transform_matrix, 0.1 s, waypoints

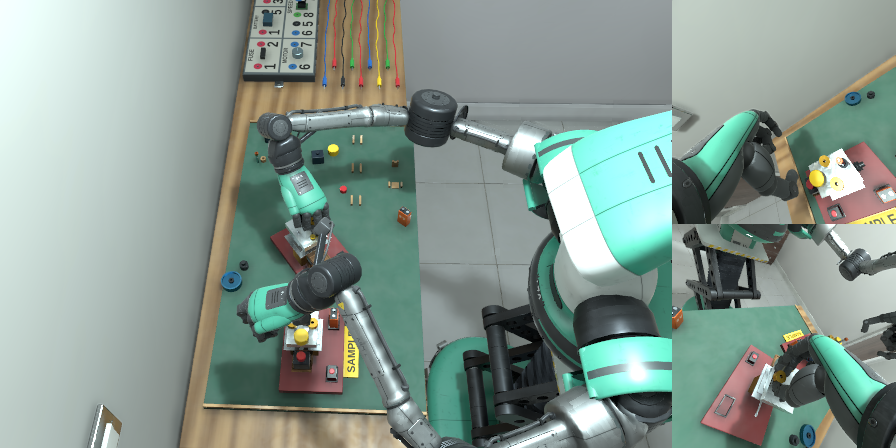R 553 -182 145, 0 0 -100, -56 83 0, 14, tips 15 30 124, 24 59 126, 6 59 125, -10 40 66, -22 39 60. L 606 81 213, 0 0 -100, -100 0 0, 38, tips 15 -10 114, 15 -83 115, 6 -43 74, -10 -41 66, -22 -39 60. Base. Camera 488 522 1157, 2 -57 -82, -100 -2 0
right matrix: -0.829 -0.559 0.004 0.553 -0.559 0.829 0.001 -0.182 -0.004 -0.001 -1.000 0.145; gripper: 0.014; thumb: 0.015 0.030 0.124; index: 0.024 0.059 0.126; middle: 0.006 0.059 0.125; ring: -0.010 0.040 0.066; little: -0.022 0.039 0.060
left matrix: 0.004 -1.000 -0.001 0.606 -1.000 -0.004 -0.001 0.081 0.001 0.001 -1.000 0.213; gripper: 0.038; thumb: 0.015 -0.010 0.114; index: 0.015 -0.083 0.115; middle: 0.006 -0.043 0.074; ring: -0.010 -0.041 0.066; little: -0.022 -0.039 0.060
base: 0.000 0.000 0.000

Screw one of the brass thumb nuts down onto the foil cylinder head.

right matrix: -0.995 -0.103 0.003 0.553 -0.104 0.995 -0.002 -0.182 -0.002 -0.002 -1.000 0.145; gripper: 0.000; thumb: 0.017 0.051 0.117; index: 0.021 0.047 0.121; middle: 0.005 0.048 0.120; ring: -0.010 0.040 0.061; little: -0.021 0.039 0.056
left matrix: 0.008 -1.000 0.003 0.606 -1.000 -0.008 0.002 0.081 -0.002 -0.003 -1.000 0.214; thumb: 0.015 -0.011 0.114; index: 0.015 -0.082 0.115; middle: 0.006 -0.043 0.073; little: -0.021 -0.039 0.060
base: 0.000 0.001 0.000
